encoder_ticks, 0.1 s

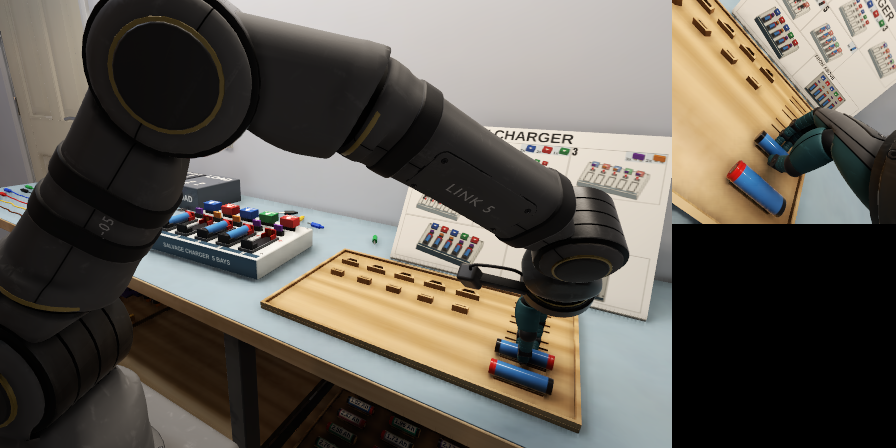R joints 70 28 18 91 32 44 -74, 413 -348 841, 0 0 -100, 100 0 0, 13, tips 13 26 104, 18 52 105, 4 53 105. Torso joints 407. Base. Camera -40 -338 1130, 82 48 -32, 51 -86 3
2844,2365,2257,3088,2407,2548,1200,13,13,26,104,18,52,105,4,53,105,407,0,0,2048

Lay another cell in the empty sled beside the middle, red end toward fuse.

2841,2346,2254,3078,2401,2574,1218,0,14,39,100,18,42,102,4,47,103,407,0,0,2048
